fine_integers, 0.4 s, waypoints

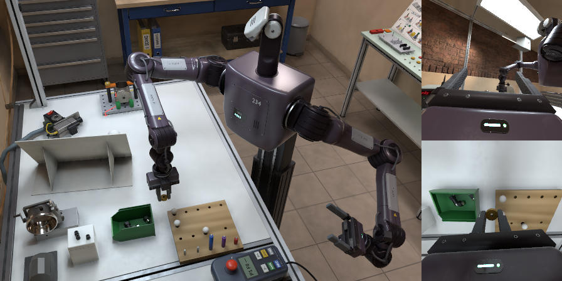R 454 -110 144, 2 2 -100, -90 43 -1, 25. L 250 445 318, 45 -69 57, -84 -55 0, 110. Base. Camera 1068 679 1282, -56 -51 -65, -69 72 3
45372,-11049,14444,-16548,26369,67,2541,24992,44518,31837,10231,-5530,19479,11000,0,0,0

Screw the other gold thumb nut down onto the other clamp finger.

42461,-21275,19854,-20316,21772,165,1496,24976,44494,31868,10204,-5523,19501,11000,-20,-59,-3
